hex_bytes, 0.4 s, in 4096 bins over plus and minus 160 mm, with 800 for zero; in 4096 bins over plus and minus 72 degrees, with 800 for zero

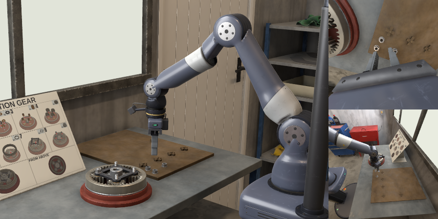R -20 587 1715, -1 100 0, -1 0 100, 31. Base. Camera 673, 1 25 97, 100 -2 0

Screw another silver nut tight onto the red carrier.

64B99C9268037FE5A0B7A800800800
